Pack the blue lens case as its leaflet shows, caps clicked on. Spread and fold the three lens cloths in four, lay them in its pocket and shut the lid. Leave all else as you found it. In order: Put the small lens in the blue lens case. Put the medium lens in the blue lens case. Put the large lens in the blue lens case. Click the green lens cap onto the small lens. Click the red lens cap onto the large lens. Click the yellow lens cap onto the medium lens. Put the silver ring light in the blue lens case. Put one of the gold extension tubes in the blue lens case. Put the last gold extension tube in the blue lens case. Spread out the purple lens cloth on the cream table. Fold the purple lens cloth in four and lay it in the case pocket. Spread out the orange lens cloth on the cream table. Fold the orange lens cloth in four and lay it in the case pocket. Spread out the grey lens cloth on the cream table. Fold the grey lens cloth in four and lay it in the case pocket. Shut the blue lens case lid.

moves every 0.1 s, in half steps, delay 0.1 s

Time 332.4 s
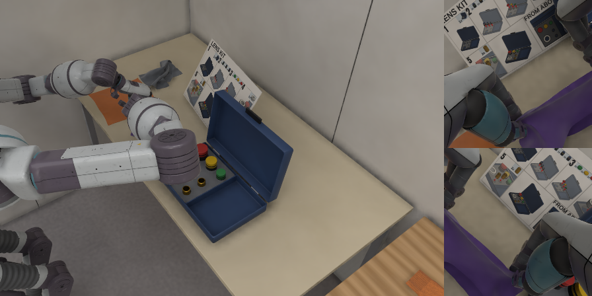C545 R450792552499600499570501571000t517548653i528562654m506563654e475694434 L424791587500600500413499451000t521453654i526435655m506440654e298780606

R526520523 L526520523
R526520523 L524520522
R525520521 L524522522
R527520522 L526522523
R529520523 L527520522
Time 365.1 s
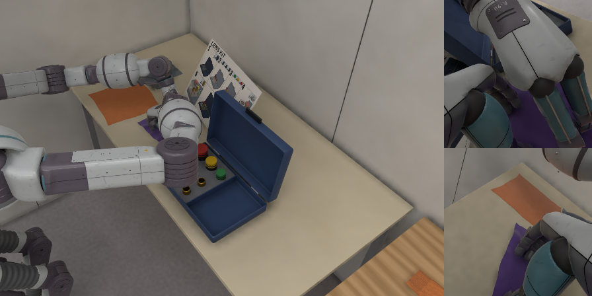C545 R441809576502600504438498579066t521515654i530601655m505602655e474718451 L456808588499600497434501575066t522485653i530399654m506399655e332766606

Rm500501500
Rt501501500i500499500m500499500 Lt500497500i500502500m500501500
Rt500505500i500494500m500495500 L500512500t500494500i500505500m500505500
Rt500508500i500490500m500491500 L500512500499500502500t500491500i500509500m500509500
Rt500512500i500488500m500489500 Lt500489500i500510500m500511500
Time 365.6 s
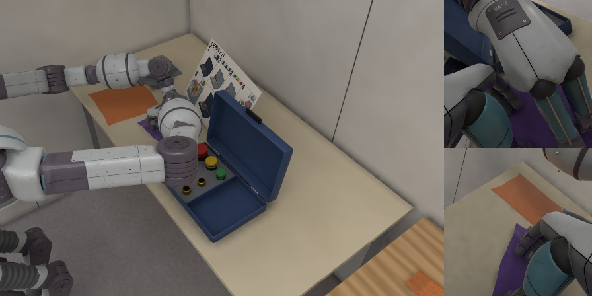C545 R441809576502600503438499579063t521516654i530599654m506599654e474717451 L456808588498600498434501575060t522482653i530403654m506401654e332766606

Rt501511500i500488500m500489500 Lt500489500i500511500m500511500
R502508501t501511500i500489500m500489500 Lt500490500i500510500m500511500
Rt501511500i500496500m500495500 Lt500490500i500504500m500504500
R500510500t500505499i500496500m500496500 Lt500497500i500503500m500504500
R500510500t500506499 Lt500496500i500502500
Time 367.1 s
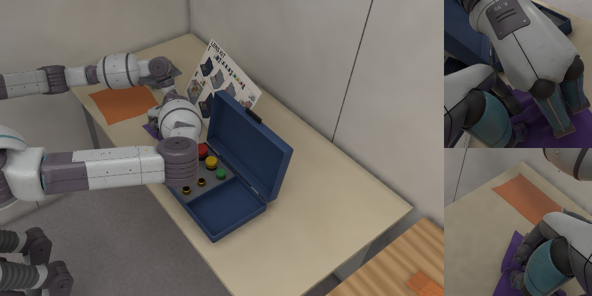C545 R441810576502600503438499579004t522548650i529570652m506574653e474718451 L456809588498600497434501575006t523453650i529429652m506426652e332766606

Rt500495502 Lt499505502i500497502
Rm500500501
Li500498501m500500501
Rt500496501
Rt500499501i500501501m500499500 Lt500500501i500501500m500501500
Rt501506499i500496500m500497499 Lt501493498i500505498m500503499
Rt501514496i500491498m500495498 Lt501486496i500509497m500505499
Rt502517494i500489496m500494497 Lt502483494i500511496m500506498
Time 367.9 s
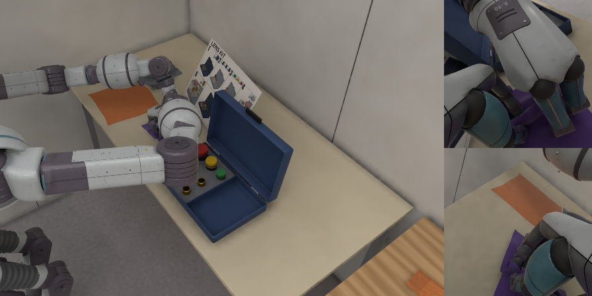C545 R441809576502600503438499579008t522544652i529572654m506573654e474718451 L456808588498600497434501575007t522456652i529429654m506427653e332766606

Rm500495499 Lt501487496i500509497
Ri500492497m500496499
Rt501511496 Lt501487496i500509497m500503499
Rt501512496i500491497m500497499 Li500510497m500504499
hold
Rm500497499 Lt501486495i499511496
Ri500490497 Li499511496m500504499
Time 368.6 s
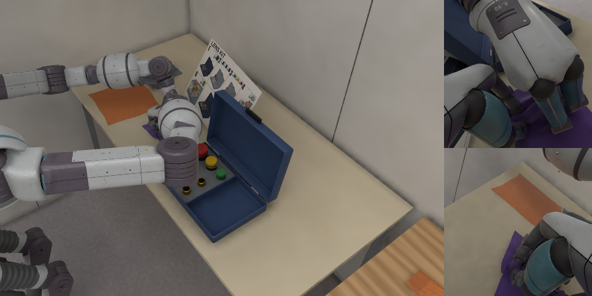C545 R441809576502600503438499579000t522551650i530569653m506568653e474718451 L456808588498600497434501575000t523451651i530431653m506431653e332766606

Rt501512496m500496499
hold
Rt501513496 Lm501504498
R501506498t501514495i499490496 L500508500i499512496
R501498498i499489496m500496498 L500500500
R500490500 L500490500t501485495
R500476500e501472503 L501478503m500504499
R500466500t502514495e501460503 L499466502
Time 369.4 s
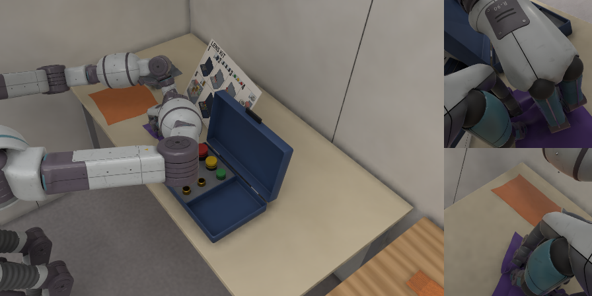C545 R441808576502600503438499579000t522551651i530568654m505566653e474717451 L456807588498600497434501575000t523451651i529431654m506432653e332766606

R500458500e501464498 L498458499t501484494
R498458499e501474498 L500456500i500513495m500505498
R500456500m501496499e501476494 L502456501
R502456501e501476494 L500458500
R500458500 L500456500
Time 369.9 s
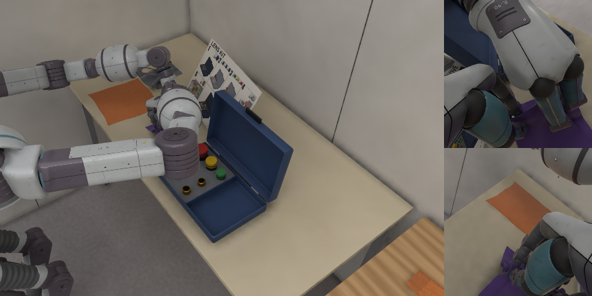C545 R441798576502600503438499578000t522551651i530569654m506566653e475708450 L456797588498600497434501575000t523451652i529431654m506433653e332762608

R499458497499500502500i500488496 L499458497
R500456496 L500456496
R498458495t502515495m500496498 L498458495
R497458494 L498458492
R496460491i499488495 L496458491
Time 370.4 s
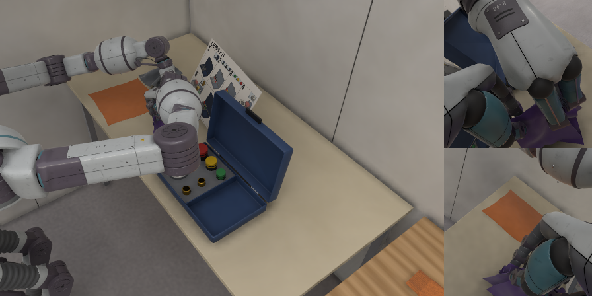C545 R441786575502600503438498578000t522551651i530568654m506566653e475702448 L455785587498600497434501575000t523451652i529431654m506434653e334757610

R497460489t502516494m500495498 L497460489
R497460485 L499460486
R500462479 L502462480e506480506
R501466478i499487495 L501466478
R500472479 L501472478
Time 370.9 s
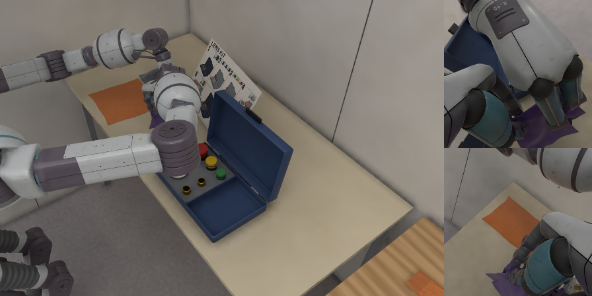C545 R440774571502600503438498579000t522551652i530568654m506566653e475696443 L455773583498600497434501575000t523451652i529431654m506434653e335753611

R501478482 L502478483
R502484488 L502484488
R500490491 L500490491
hold
hold
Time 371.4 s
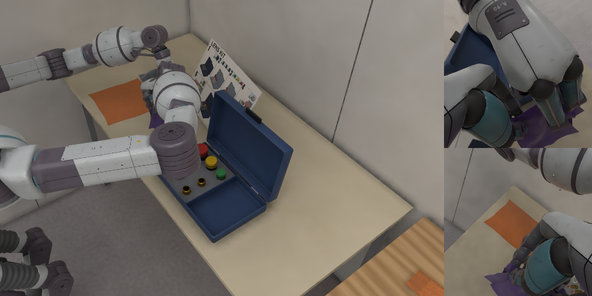C545 R440769567502600503438498578000t522551652i530568654m506565653e475693438 L455768579498600497434501575000t523451652i529431654m506434653e336751611

hold
hold
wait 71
R500496491 L502496492
R502494480500502500500 L503492481
R504488468 L504488468500502500500
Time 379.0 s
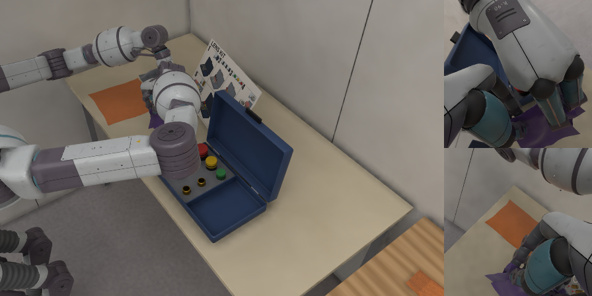C545 R440769566502600503438499578000t522551652i530568654m506565653e475693437 L455768578498600497434501575000t523451652i529431654m506434653e337751611

R504484459500504500500 L505486457500504500500
R504482455 L507484449
R506484451500502500500 L510484448500504500500
R512488449500504500500 L513486448
R515490447e498506442 L517488448500502500500
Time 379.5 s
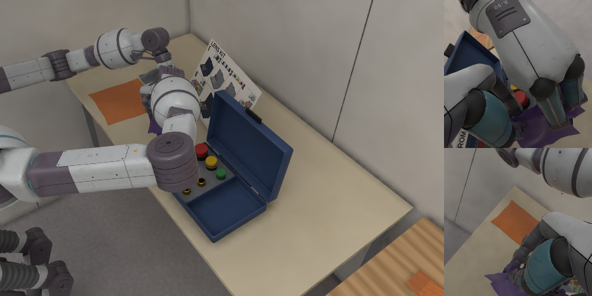C545 R442765555502600504440498580000t522551652i530568654m506566653e475691426 L457764566498600497436501577000t523451652i529431654m506434653e341751609

R520494447 L523492446500502500500
R522498451499502502500 L523496449500502500500
R520498459 L522498455500502500500e527492485
R516498466 L519498465
R512498474 L514498474
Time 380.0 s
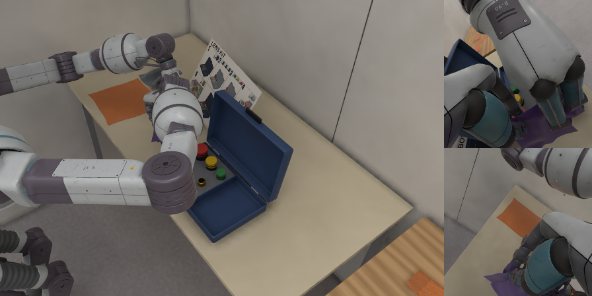C545 R447763543502600504442498581000t522551652i530568654m506565653e474692411 L462763554497600498438500578000t523451652i529431654m506434653e349750605

R508500481 L508502481
R505498491 L505500491
R502498496498502499500
R500500500
hold
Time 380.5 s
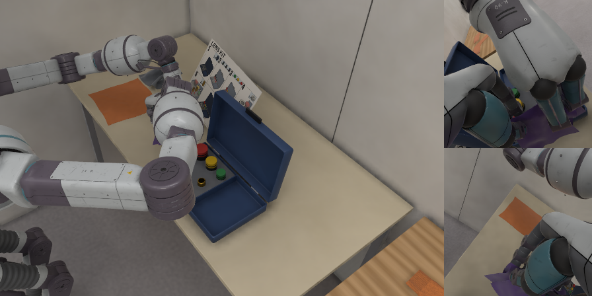C545 R449763538502600503442499582000t522551652i530568654m506566653e473692406 L464763550498600498438500578000t523451652i529431654m506434653e352749603

hold
hold
hold
hold
hold
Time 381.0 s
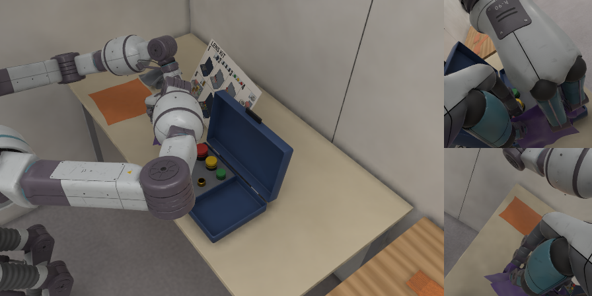C545 R449763538502600503442499582000t522551652i530568654m506566653e473692407 L464763550498600498438500578000t523451652i529431654m506434653e352750603

hold
B500498500
B500494500
B500488500
L502500496 B500482500
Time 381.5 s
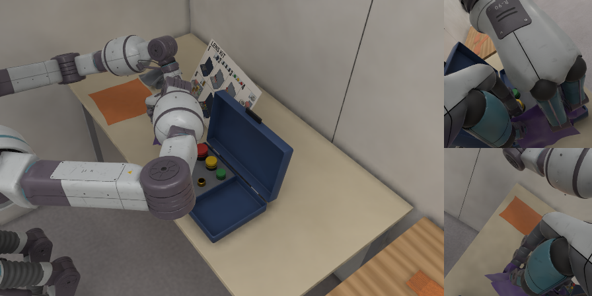C545 R449763538502600502442499582000t522551652i530568654m506566653e474692406 L465762549498600497438501578000t523451652i529431654m506434653e352750602

B500476500
B500471500
B500468500
B500466500
B500465500
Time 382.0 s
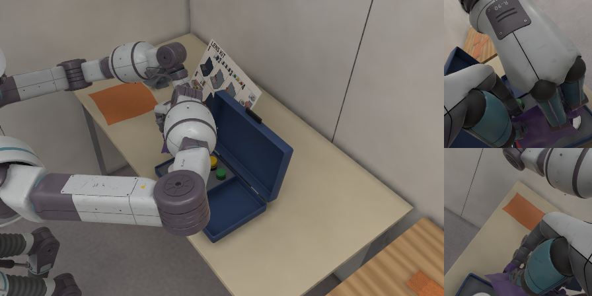C545 R459763526502600503442499582000t522551652i530568654m506565653e482692396 L474763537498600497438501578000t523451652i529431654m506434653e361750592

B500465500
B500467499
B500470499
B500474500
B500478500
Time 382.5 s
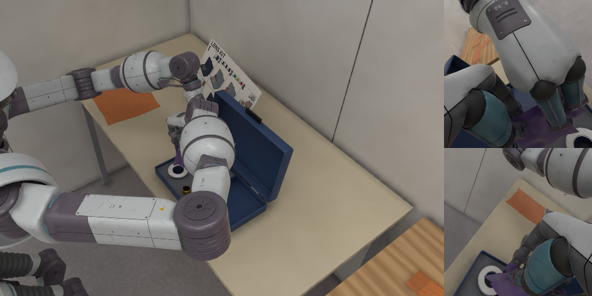C545 R470763513502600503443499582000t522551652i530568654m506565653e494692381 L485763524498600498438500578000t523451652i529431654m506434653e373750578

B500484500
B500490500
hold
hold
B500500500
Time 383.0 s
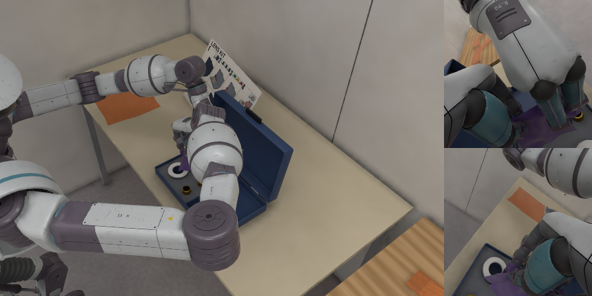C545 R475763507502600503443499582000t522551652i530568654m506565653e499692376 L490763518497600498438500578000t523451652i529431654m506434653e378749572

hold
hold
hold
hold
hold
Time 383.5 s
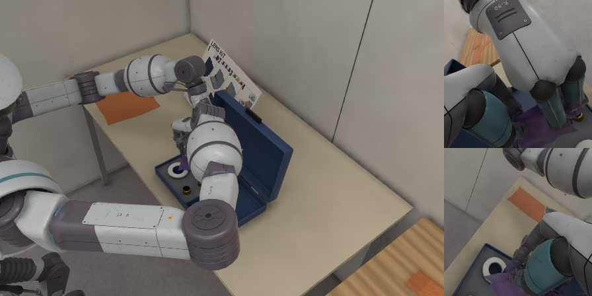C545 R475763507502600503443499582000t522551652i530568654m506565653e499692376 L490763518498600498438500578000t523451652i529431654m506434653e378750572

hold
hold
hold
hold
hold
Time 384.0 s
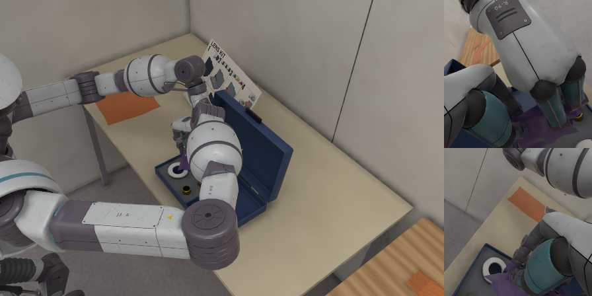C545 R475763507502600503443499582000t522551652i530568654m506565653e499692376 L490763519498600498438500578000t523451652i529431654m506434653e378750572

hold
hold
hold
hold
hold
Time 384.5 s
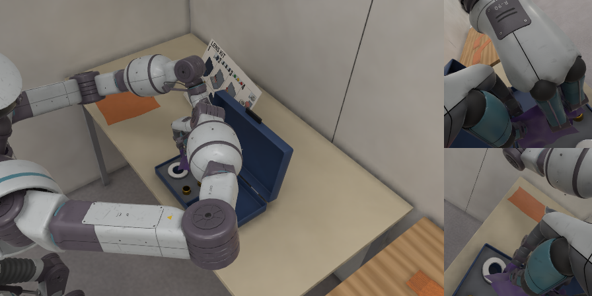C545 R475763507502600503443499582000t522551652i530568654m506565653e499692376 L490763519498600498438500578000t523451652i529431654m506434653e378750572

hold
hold
hold
hold
hold
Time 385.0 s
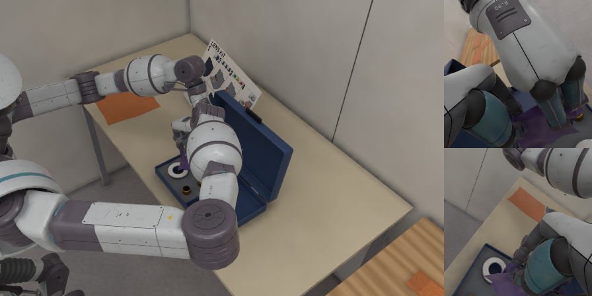C545 R475763507502600503443499582000t522551652i530568654m506565653e499692376 L490763519498600498438500578000t523451652i529431654m506434653e378750572

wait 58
R505502496 L505502496
R509506491 L509506491
R514510487 L514510487
R516512484 L516512484
R519514481 L519514481
R521516478 L522516480
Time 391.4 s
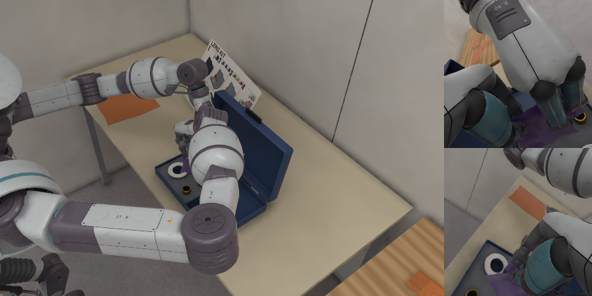C545 R477765505502600503443499582000t522551652i530568654m506565653e499693373 L493764516498600497438500578000t523451652i529431654m506434653e380750570

R521516478 L523516478
R521518478 L521518478
R522518480 L521518478
R522520480 L520520479
R519520481 L519522481
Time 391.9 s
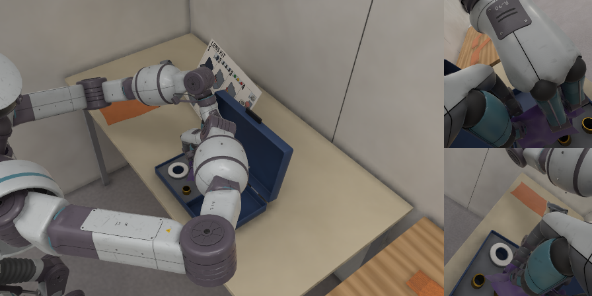C545 R483770499502600503443499582000t522551652i530568654m506565653e498696368 L499769510497600497438500578000t523451652i529431654m506434653e385752566

R518522480 L519524481
R518524480 L519522481
R519524481 L519522481
R519524483 L519524483
R517524482e498496492 L517526482
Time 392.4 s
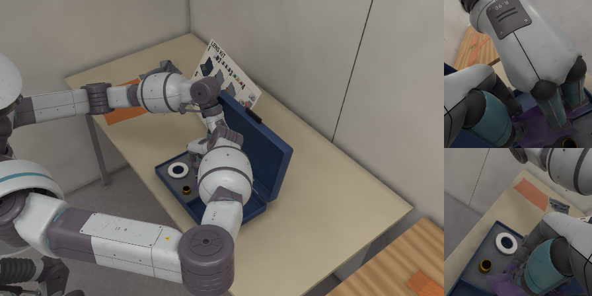C545 R488775494502600503443499582000t522551652i530568654m506565653e497699363 L503774505497600497438500578000t523451652i529431654m506434653e389754561

R517526482e496496486 L517526482
R517524482e497506489 L517526482
R515526481e497510489 L517526482
R517526482 L517526482
R517526482 L517524482
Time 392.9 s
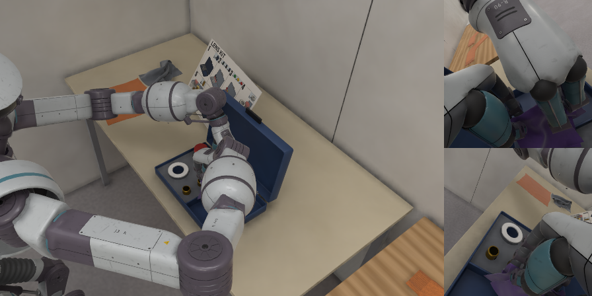C545 R493782489502600502443499582000t522551652i530568654m506565653e496700361 L508781500497600497438500578000t523451652i529431654m506434653e393756556

R516528479e498502492 L516526479
R516522479e497490489 L516524479
R516520479e496498491 L516524479e512502486
R518522480e497508489 L518522480501500498500
R518522480e497508489 L519518478
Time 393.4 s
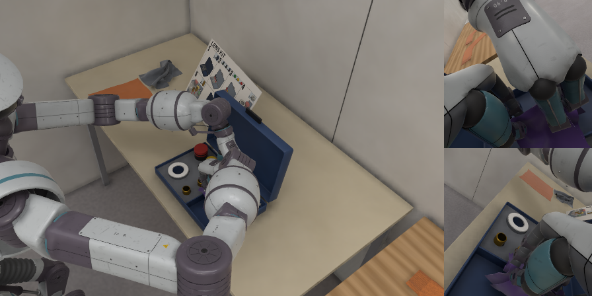C545 R498789483502600502443499582000t522551652i530568654m506565653e495701358 L513789494497600497438500578000t523451652i529431654m506434653e396759552

R517528477 L516530479
R518522480 L518522480
R516522479e498500492 L517522477
R516522479e498492495 L517522477e512502477
R519520478e497494494 L517520477
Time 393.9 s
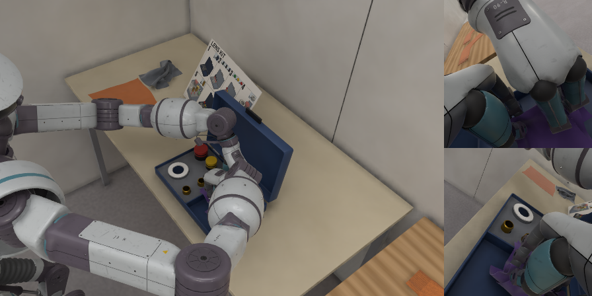C545 R502796478502600502443499582000t522551652i530568654m506565653e494703355 L518795489498600498438500578000t523451652i529431654m506434653e400760546

R520518477502500501500 L519516478
R516524475 L515528476
R518522476 L520522477
R517516482 L518514480e517500486
R511514483 L511512483e515494494
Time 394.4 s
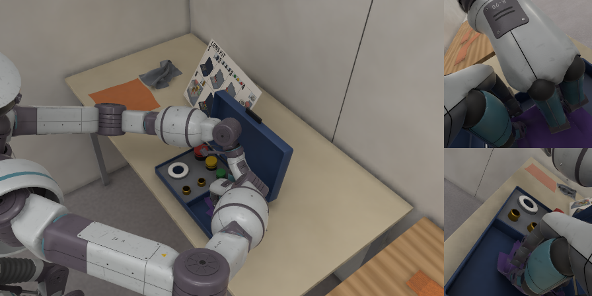C545 R507801472502600503443499582000t522551652i530568654m506565653e493704352 L522800483498600498438501578000t523451652i529431654m506434653e404760539

R508510489 L508510489e512488500
R507506492 L507504492e508484502
R503506495 L502504496
L502502501
hold
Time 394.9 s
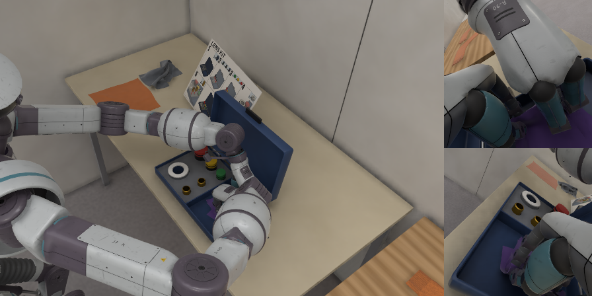C545 R510804468502600503443499582000t522551652i530568654m506565653e493706351 L525803479498600498438500578000t523451652i529431654m506434653e406758539

hold
hold
Rt501513495i499490496m501497498 Lt501487495i500511496m500502499
Rt500500499i499500499m500506500 Lt500499499i500500499m500494501
Rt500486501i500512500m500515501 Lt499512501i501489500m500485501
Rt500481502i500515501m500517501 Lt499517502i501485501m500484501
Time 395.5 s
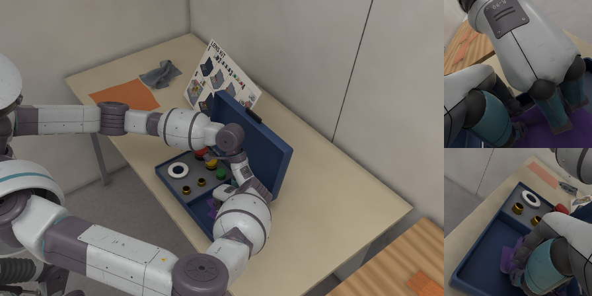C545 R510804468502600503443499582000t522550651i529569654m506569653e493706351 L525803479498600498438501578001t523451651i529431654m506430654e406758539

Rt500482502i500514501m500513501 Lt499517502i501485501
Rt500491501 Lt499509501i500493501
Ri500502500 Lt500503500i500498500
Lm500498501
Lm500497501
Rt500501500
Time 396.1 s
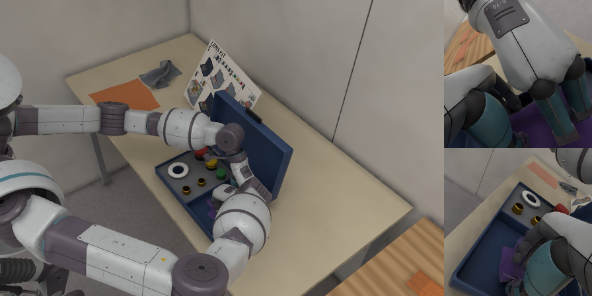C545 R510804468502600503443499582032t522532653i530584655m506585654e493705351 L525803480498600498438501578032t521468653i530416655m506417654e406758539

Lm500497500
hold
hold
Lm500496501
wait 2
R501494498 L501492498m500496501e503488504
R501488498 L500482500e505476512
R502480496 L496470503m500496501e505466521
R503476495 L492466507m500501500e499472522
R503468495 L486458513m500502500e494478524
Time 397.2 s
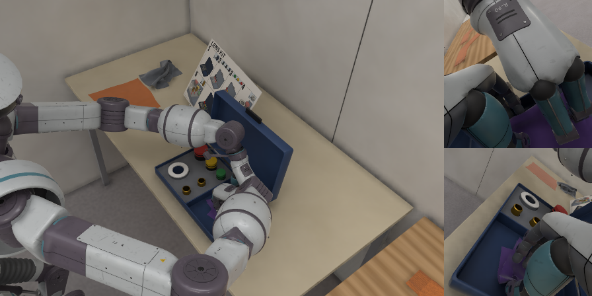C545 R510802468502600503443499582032t522532653i530584655m506585654e492705350 L525801480498600498438500578034t521468653i530416655m506413655e406754541

R503466495 L481462519m500503499
R501468494 L479460522499500502500
R500468491 L475462521m500501500
R500466491 L474464522
R500466488 L470470522
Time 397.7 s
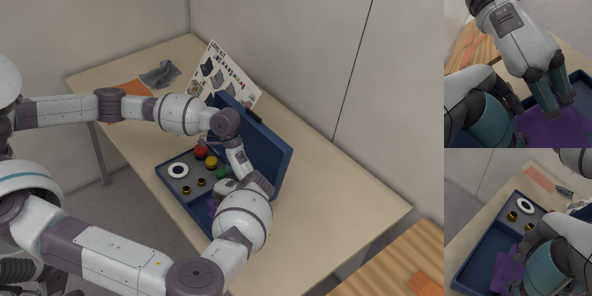C545 R510794466502600503443499582032t522532653i530584655m506585654e490702346 L520790484498600498438500578033t521468653i530416655m506416654e403749549

R500468488 L465476526
R497472485 L461480526
R494474481 L460482528e468496537
R495476479 L461484526e468494537
R495480479 L466486525
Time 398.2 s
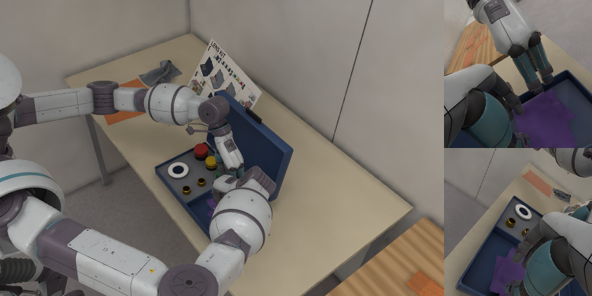C545 R510785462502600503443499582032t522532653i530584655m506585654e488701341 L510783491498600498438500578033t521468653i530416655m506416655e395748558

R496482482 L472488519
R497488489 L479490514
R498492492 L485494510
L493498508
R501498498
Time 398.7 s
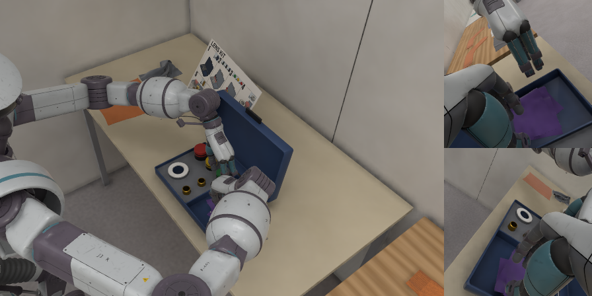C545 R509780458502600503443499582032t522532653i530584655m506585654e485701337 L503780496498600498438500578033t521468653i530416655m506416655e389748564

hold
hold
hold
Ri500501500
Rt518507500i501513501m500506502
Rt548529490i503543497m500529505
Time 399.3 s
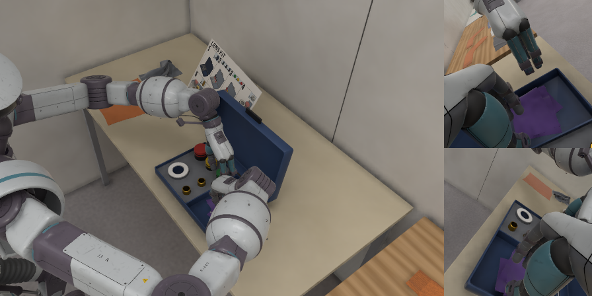C545 R509780458502600503443499582032t522532653i530585655m506585654e485701336 L502780496497600498438500578033t521468653i530416655m506416655e389748564

Rt561553472i506572481m500571496
Rt544569453i506570470m500585478
Rt503571445m501570466
Rt491545463i502518485
Rt487520484i501507493m501508493
